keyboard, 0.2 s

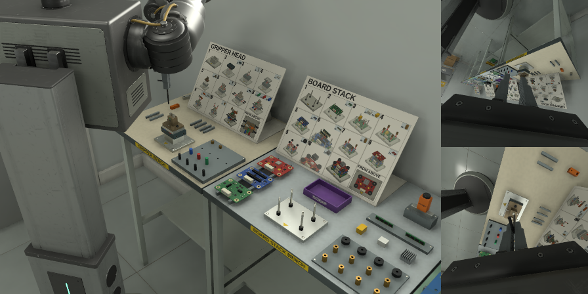R -205 680 1467, 0 100 -1, 22 0 97, 4. L -599 667 1446, 69 71 -17, 24 0 97, 22. Base. Camera 1774, -1 54 84, 100 1 0

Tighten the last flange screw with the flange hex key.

R> a2 f7 w3 q19 x4
